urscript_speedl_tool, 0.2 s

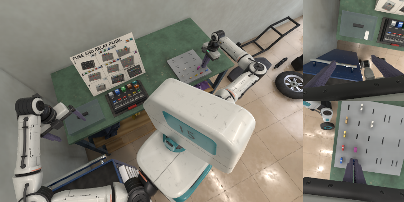R 335 950 738, -9 100 -4, -45 0 89, 4. L -420 706 205, 0 100 0, 70 0 71, 128. Base. Camera 1822, -5 90 43, 100 5 0

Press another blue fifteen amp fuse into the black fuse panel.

speedl(in_tool([0.001, -0.001, -0.006, 0.00, 0.00, 0.00]), a=5) # right
rq_move(255) # right
speedl(in_tool([0.000, 0.000, 0.000, 0.00, 0.00, 0.00]), a=5) # left
rq_move(0) # left
set_base([0.000, 0.000, 0.00])
